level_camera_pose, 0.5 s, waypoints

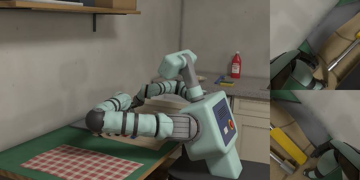R -24 536 1780, -2 100 0, -89 -2 46, 36, tips 13 11 105, 18 54 105, 3 67 106. L -135 536 1573, -1 100 1, 89 2 -45, 41, tips 13 -8 104, 18 -62 106, 3 -61 106. Base. Camera 1369, 1 20 98, 100 -3 0
R494634695498600500411498546036t500500500i500500500m500500500 L466634643499600501589502455041t500500500i500500500m500500500 B500500500

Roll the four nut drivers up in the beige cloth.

R494635695499600500411499546016t500507500i500491500m500500499 L466635643499600500589501455019t501483498i499513497m500507498
